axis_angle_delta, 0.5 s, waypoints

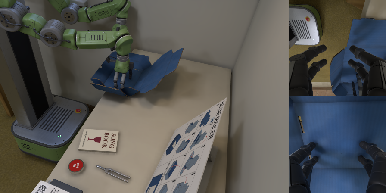R 571 -40 17, 1 0 -100, -1 100 0, 95, tips 19 -56 147, 18 56 147, -18 56 146, -18 -56 147. L 445 207 52, 2 -32 -95, 100 1 1, 50, tips 18 33 147, 18 -33 147, -18 -33 147, -18 33 147. Base. Camera 922 -951 802, -18 72 -67, 95 30 6

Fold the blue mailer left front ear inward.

right position: -0.1 -0.1 -0.9; rotation: -0.33 0.87 -0.38 0.4; gripper: 9.9; thumb: 0.0 0.0 0.0; index: 0.0 0.4 0.0; middle: 0.0 0.0 0.0; ring: 0.0 0.0 0.0
left position: -0.4 0.1 -1.0; rotation: 0.48 0.88 -0.05 1.0; gripper: 5.0; thumb: 0.0 0.0 0.0; index: 0.0 -0.1 0.0; middle: 0.0 0.0 0.0; ring: 0.0 0.0 0.0
base: 0.0 0.0 0.0
